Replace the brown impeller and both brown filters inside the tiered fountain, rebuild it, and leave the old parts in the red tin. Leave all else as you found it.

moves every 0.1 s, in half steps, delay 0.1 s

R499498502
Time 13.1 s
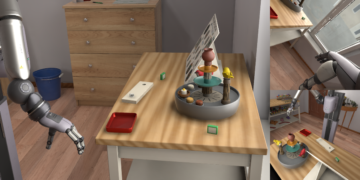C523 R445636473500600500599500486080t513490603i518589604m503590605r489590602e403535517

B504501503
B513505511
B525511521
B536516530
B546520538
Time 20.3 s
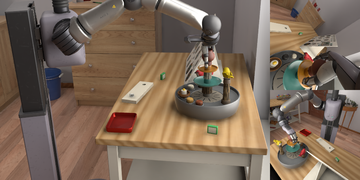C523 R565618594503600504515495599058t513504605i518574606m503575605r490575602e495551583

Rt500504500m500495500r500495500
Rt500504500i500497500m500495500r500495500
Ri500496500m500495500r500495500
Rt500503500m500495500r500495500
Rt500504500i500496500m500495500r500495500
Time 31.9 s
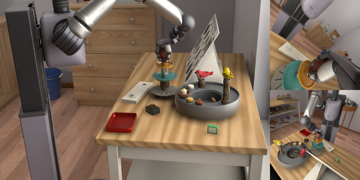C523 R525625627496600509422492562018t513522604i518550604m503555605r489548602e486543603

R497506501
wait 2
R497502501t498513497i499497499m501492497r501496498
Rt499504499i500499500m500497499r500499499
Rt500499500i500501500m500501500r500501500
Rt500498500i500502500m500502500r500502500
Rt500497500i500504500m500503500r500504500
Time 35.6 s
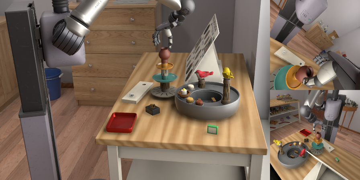C523 R525608627497600509422492561057t513504604i518574605m503574605r489575602e480536602

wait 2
Rt500499500i500501500
Rt499496501i498505501m500490498r500494499
Rt500491501i497510500m501472485r500479493
Rt500488500i496512499m501466469r501463475
Rt500490499i496509498m502473465r502467461
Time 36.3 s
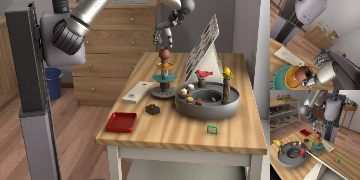C523 R525607627497600509422492561058t512498605i516582606m504555597r489561598e480536602

Rt500494498m501488475r502480462
hold
Rm500499494
Rt500499500m500500496r500500497
hold
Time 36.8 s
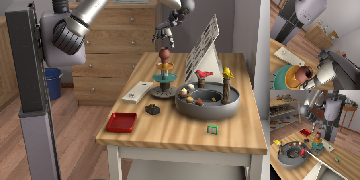C523 R525607627497600509422492561060t513490603i513589604m505536566r492533557e480536602

hold
hold
R493500484500508500500t500512501i500492501
R486504466498518499500i500489501
R478518442496530500500t500512501i500488501e479472472
R472536424494538500500t500512500i500487500
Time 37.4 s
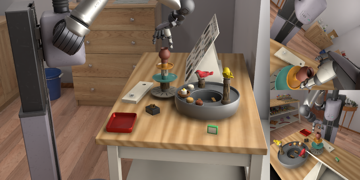C523 R524608625497600509424492564048t513498605i513581605m505536563r492534556e479535601

R471562413494542500500t500513500i500487500
R468584409494544500500t500512500i500488500
R467600411493546501500t500510500i500495500
R469606412491546501500t500502500i500495500
R469606412491544501500t500501500i500496500
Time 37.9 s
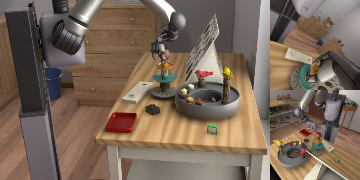C523 R518621608499600506446495584023t513514605i513564605m505536563r492534556e478532594

R468604414492544499500i500499500e537524446
R469598421494540500500t500506499i500495499m500500499r500500499e538528442
R474590431494534500500t500503500i500499500r500500499e538532444
R482574454496522500500t501507499i501493499e534534460
R490558477496512500500t500499500i500501500r500500501e528532473
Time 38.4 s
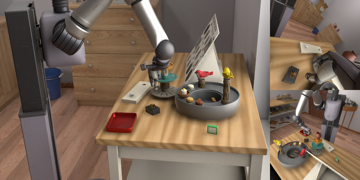C523 R513641592500600502472498596018t513517604i513560605m505536562r492534555e485537584

R496534494t500499500m500500501r500500501
R498516499
hold
hold
hold
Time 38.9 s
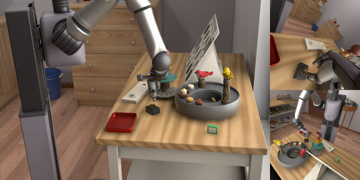C523 R511650587500600500479500598017t513518604i513561605m505536563r492534556e489541580

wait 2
R499508502
R497518501
R497528501
R497532501
R497534501
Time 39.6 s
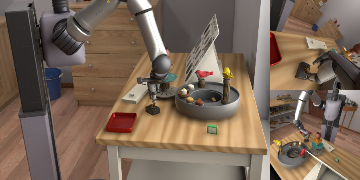C523 R511654587500600500479500598017t513518604i513561605m505536563r492534556e490543579

R497530501
R497520501
hold
hold
hold
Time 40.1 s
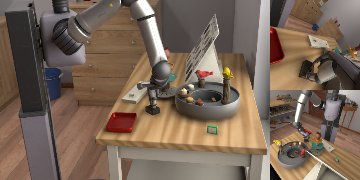C523 R511658587500600500479500598017t513518604i513561605m505536563r492534556e493547578

Rt500504500i500497500
hold
Rt500504500i500497500
Rt500504500i500497500
Rt500504500i500497500
Ri500497500
Rt500499500i500497500
Rt500502500i500498500
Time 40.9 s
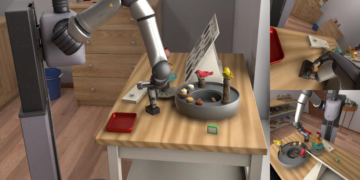C523 R511658587500600500479500598010t513523605i513556605m505536563r492534556e493547578

Rt500507498i500494498m500500498r500500498
Rt501513496i501490497m500500497
Ri501490497r500500497
Rt501512496i502489497m500500497
Rt501511497m500500497r500500498
Rr500500498
Rm500500497r500500498
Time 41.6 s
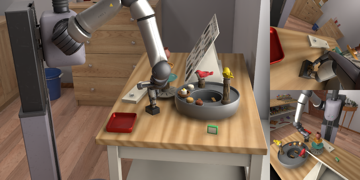C523 R511658587500600500479500598007t513526604i513555605m505536558r492534553e493547578

hold
R499496502m500500497r500500498
R499494502
hold
R497494501m500501498r500501498
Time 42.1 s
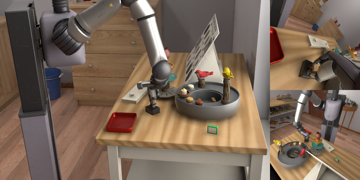C523 R511658587500600500479500598007t513526604i513555605m505536554r492534550e493547578

R497494501
R499492502
R499492502
Rr500501499
R497494501
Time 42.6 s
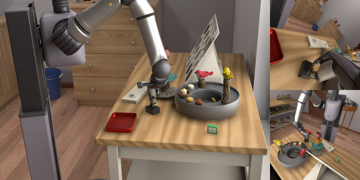C523 R511657587500600500479500598008t513526604i513555605m505537553r492535548e493546579

R497494501
R497492501
R499492502
hold
R499494502
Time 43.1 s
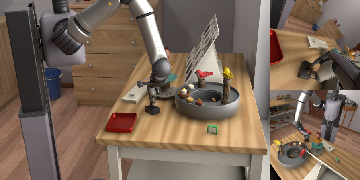C523 R511656587500600500479500598008t513526604i513555605m505537553r492536547e492545579

R499494502
R497490501
R497486501
R497478501
R499472504
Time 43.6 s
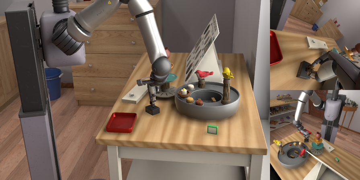C523 R511654587500600500479500598008t513526604i513555605m505537553r492536547e491544579

R499476504
hold
hold
hold
hold
hold
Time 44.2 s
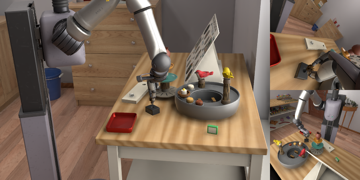C523 R511651587500600500479500598008t513526604i513555605m505537553r492536547e489542580

R490498494500504500500
R479498483500508500500
R460498466500516500500
R442498451500524500500e479482446
R424500437500530500500
R416500430500534500500
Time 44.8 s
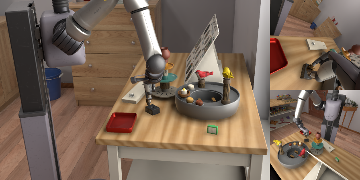C523 R506651582500600500487500599008t513526604i513555605m505537553r492536547e488540576

R416500430501534503500
R422500436501530503500
R438500449499524502500
R456500465499518502500
R473498481
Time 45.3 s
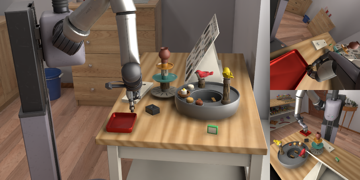C523 R490651568499600501510499600008t513526604i513555605m505537553r492536547e482537562

hold
hold
hold
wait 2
R500500500
R502500501
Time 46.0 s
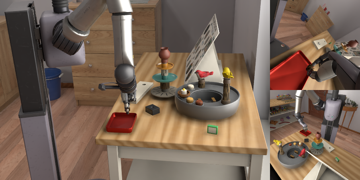C523 R486651565499600501514500599008t513526604i513555605m505537553r492536547e480537560

hold
hold
hold
R500514500501500498500
R502528501501500496500
R503540499e511532457
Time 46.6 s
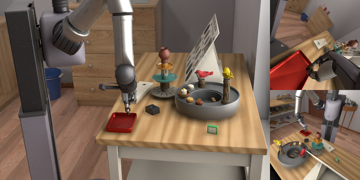C523 R487652565499600501514500599008t513526604i513555605m505537553r492536547e481537560

R504544500501502496500e510536454
R502536501
R499526502
R499512502499500497500
hold
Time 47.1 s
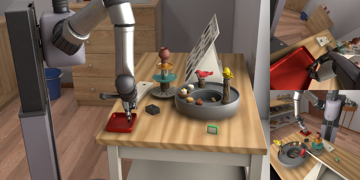C523 R487660565501600502515498599008t513526604i513555605m505537553r492536547e483544552

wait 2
Rt501508498i501491498
Rt500503499i500497499
Rt500499500i500501500
Rt500498500i500502500
Rt500497500i500503500
Rt500496500i500504500
Rt500496500i500503500
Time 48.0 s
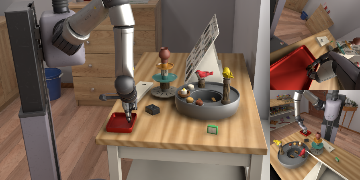C523 R487660565502600501515498599011t513523604i513558605m505537553r492536547e483544552

Rt500496500m500499504r500499504
Rt500497500m500500505r500498505
Rm500501506r500498506
R499498502t500498500i500501500m500500505r500499505
R499490502m500500504
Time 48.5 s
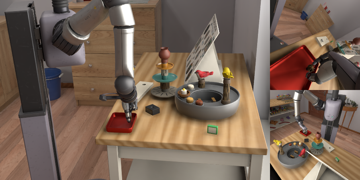C523 R487660565502600501515498599017t513519604i513561605m505537557r492534551e483544552

R501478503m500499503
R504460510r500500501
R511450526500498500500
R525452555500496500500m500500501
R540462587499492502500
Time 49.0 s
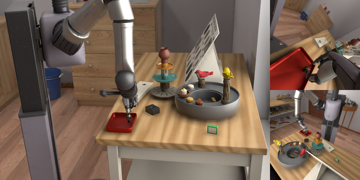C523 R488656566502600501514498599019t512517604i513562605m505536562r492534555e481540556

R549470613499490502500
R549476625499490502500e501480572
R532480634500490500500e498484564
R511484638500490500500e494486558
R483490638500490500500e494488552
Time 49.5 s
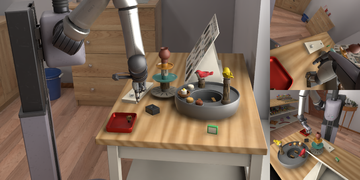C523 R497649588500600501508499600019t512517604i513562605m505536562r492534555e481534571

R465494635500490500500e495492543
R456500625500492500500
R457504608500492500500
R466518573500494500500
R479528541
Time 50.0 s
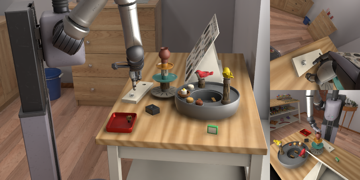C523 R492648615500600500501500600019t512517604i513562605m505536562r492534555e481533581

R491526518
hold
hold
hold
hold
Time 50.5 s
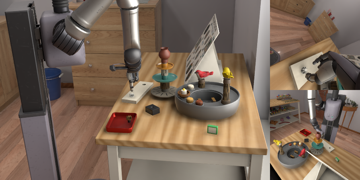C523 R489652620500600500500500600019t512517604i513562605m505536562r492534555e484536584

R498510499t500502500i500499500
R498520499t500506499i500494499m500500499r500500499
R498528499t500501500i500499500m499500500r500501500
R498532499t500506499i500495499m500500499r500500499
R496532499t500497501i500502501m500500501r500500501
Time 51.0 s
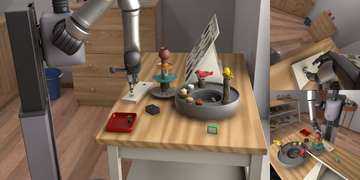C523 R489655620500600500500500600014t513521604i513558605m505536562r492534555e486538585

R496530499
R497520501
hold
hold
hold
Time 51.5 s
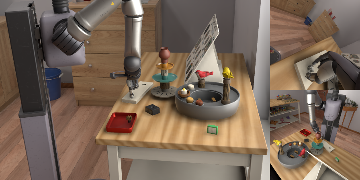C523 R489660619500600500500500600017t512518605i513560605m505536563r492534556e490543587

hold
Rt500506500i499495500
hold
Rt500506500i500494500
Rt500505500i501494500
Rt500500499i500497500
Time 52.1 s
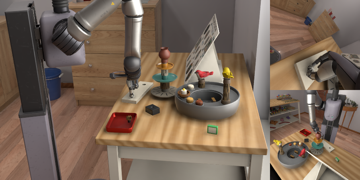C523 R489660620500600500500500600010t513523605i512556606m505536563r492534556e490543587

Rt501505498i501494498m500500499r500500499
Rt501510497i501490496m500500497r500500497
Rt501514497i502487496
Rt501513497m500500497
Ri502489497m500500497r500500498
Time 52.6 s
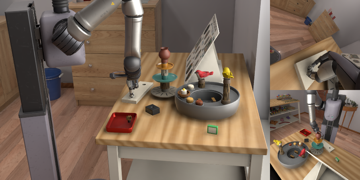C523 R489660620500600500500500600008t513524604i513554605m505537560r492534553e490543587

Ri502488496r500500498
Rm500500497r500500498
R498496499
R498488499m500500497r500500498
R500480500t501508498i501493498
